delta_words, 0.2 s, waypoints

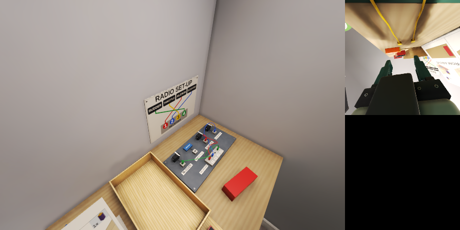R -95 580 -213, 43 48 76, -87 0 49, 61. Base. Head -45 38. Camera 655, 0 61 79, 100 0 0

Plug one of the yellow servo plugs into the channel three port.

R right 18 down 17 away 25 close 37 B500500500 E501500
